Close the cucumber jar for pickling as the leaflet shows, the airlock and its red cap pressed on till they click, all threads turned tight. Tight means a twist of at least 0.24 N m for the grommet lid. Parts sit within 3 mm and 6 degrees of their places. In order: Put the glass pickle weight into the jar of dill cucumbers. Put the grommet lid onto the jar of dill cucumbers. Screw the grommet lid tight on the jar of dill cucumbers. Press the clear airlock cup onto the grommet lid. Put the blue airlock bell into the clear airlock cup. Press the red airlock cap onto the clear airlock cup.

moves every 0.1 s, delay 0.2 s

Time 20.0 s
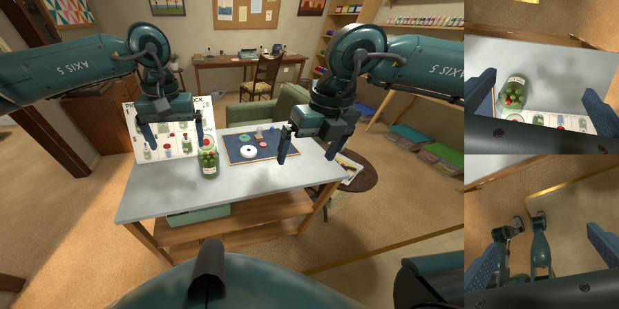C543 R545568316500600501599500511110e615524288 L466568328500600500401500488110e403526289

hold
B500499502
B500496507
B501492514
B502487521
B503483527
B503480534
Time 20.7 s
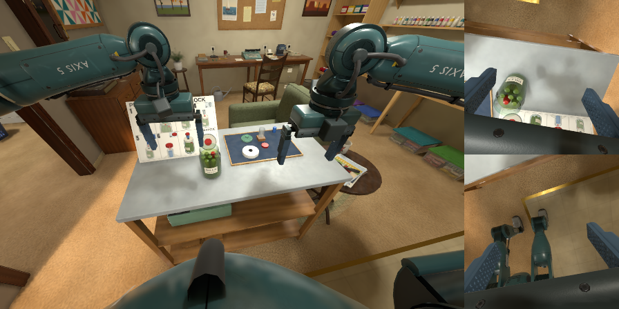C543 R546567316500600501599500511110e615524287 L466568328500600500401500488110e403526290

B503477539
B504473544
B505470549
B505469554
B505467557
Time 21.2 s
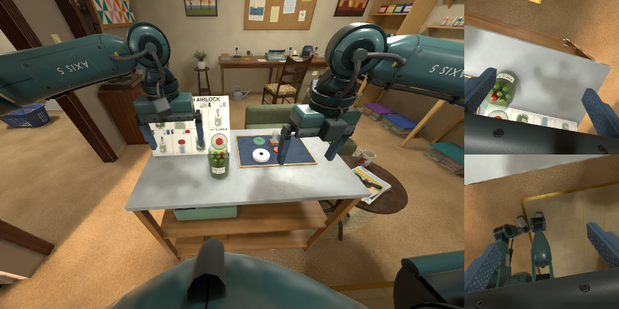C543 R546567316500600501599500511110e615524288 L466568328500600500401500488110e404526289

B506465559
B506464561
B506463562
B506463563
B506463562
